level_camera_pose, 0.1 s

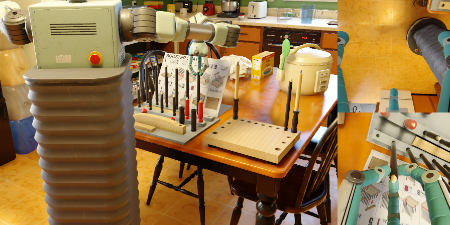R 136 468 1727, 0 100 0, -75 0 66, 16, tips 0 -15 146, 14 8 147, -15 9 147. L -551 248 1763, 0 100 0, 100 0 -2, 142, tips 0 82 147, 71 -41 147, -71 -41 147. Base. Camera 712, -1 36 93, 100 2 0
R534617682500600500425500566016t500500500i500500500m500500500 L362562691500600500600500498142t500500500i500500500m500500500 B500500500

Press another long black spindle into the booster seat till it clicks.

R534618682500600500425500566009t500503500i497498500m504498500
